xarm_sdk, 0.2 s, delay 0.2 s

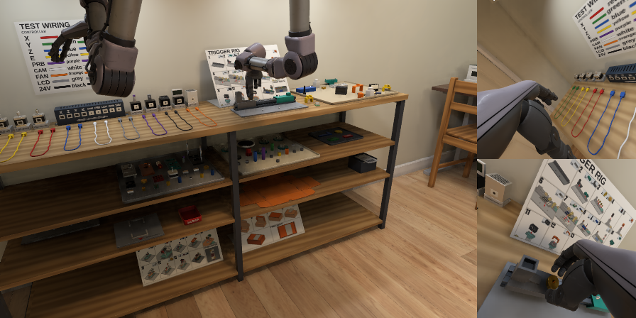R 455 -371 918, -1 0 -100, 85 -53 -1, 33, tips 14 24 124, 23 71 126, 5 71 125, -11 40 62, -27 38 55. L 472 334 1141, 12 23 -97, -62 -74 -25, 96, tips 15 12 123, 26 -105 124, 5 -106 125, -16 -106 122, -40 -102 103. Base. Camera -724 543 1236, 75 -53 -39, -59 -81 -5
right.set_servo_cartesian([455.3, -371.2, 917.6, -179.6, 0.3, 58.3])
right.set_gripper_position(288)
right.move_thumb(14.4, 23.6, 124.2)
right.move_index(22.6, 71.0, 126.0)
right.move_middle(5.0, 71.3, 125.2)
right.move_ring(-11.4, 39.9, 62.4)
right.move_little(-27.2, 37.9, 55.5)
left.set_servo_cartesian([472.2, 334.2, 1140.5, -165.6, 3.1, -39.2])
left.set_gripper_position(850)
left.move_thumb(15.0, 12.0, 123.1)
left.move_index(25.9, -105.4, 124.4)
left.move_middle(5.0, -106.2, 125.3)
left.move_ring(-16.1, -106.3, 121.7)
left.move_little(-39.7, -102.0, 103.2)
base.move(0.0, 0.0, 0.0)

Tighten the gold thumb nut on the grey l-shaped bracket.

right.set_servo_cartesian([453.9, -372.3, 913.5, -180.0, 0.0, 105.5])
right.set_gripper_position(291)
right.move_thumb(14.4, 23.3, 124.2)
right.move_index(22.5, 71.2, 125.0)
right.move_middle(5.0, 70.9, 125.1)
right.move_ring(-11.5, 40.4, 65.1)
right.move_little(-27.1, 37.7, 59.3)
left.set_servo_cartesian([472.4, 334.1, 1140.6, -165.5, 3.1, -39.2])
base.move(0.0, -0.2, 0.0)
